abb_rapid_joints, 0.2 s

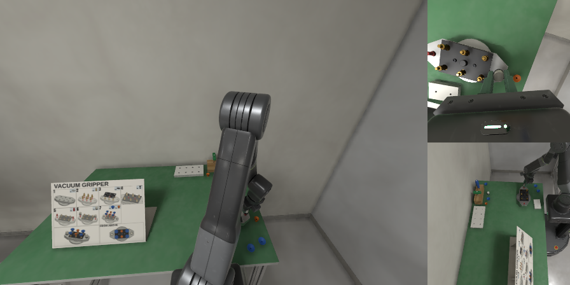R joints 32 35 110 25 28 -73, 381 -216 941, 24 8 -97, 34 -94 0, 22. Torso joints 533. Base. Camera -79 -9 1601, 87 -7 -49, -8 -100 0
MoveAbsJ [31.6,34.7,109.8,24.6,28.3,-72.7], vmax, fine, tool0;
g_MoveTo 21.9;
Set_torso [533.1];
Set_base [0.0,0.0,0.0];

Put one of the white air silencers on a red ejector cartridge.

MoveAbsJ [31.8,35.6,109.8,25.2,27.6,-73.6], vmax, fine, tool0;
g_MoveTo 0.5;
Set_base [0.0,0.2,0.0];
